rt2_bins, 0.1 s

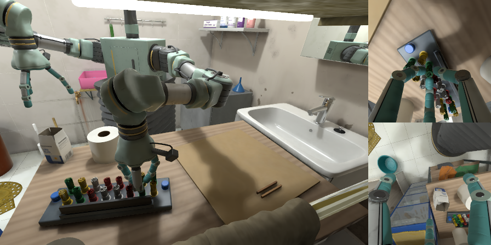R 449 -81 202, 0 0 -100, 0 100 0, 142, tips 0 -82 147, 71 41 147, -71 41 147. L 543 379 69, 0 0 -100, 83 55 0, 17, tips 0 17 145, 14 -9 146, -14 -8 146. Base. Camera 784 590 413, -81 -32 -48, -38 92 3

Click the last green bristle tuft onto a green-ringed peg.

0 128 128 128 128 128 128 0 128 128 128 128 128 128 128 128 128 125 127 137 128 128 128 214 128 131 128 132 126 128 124 126 128 128 128 128
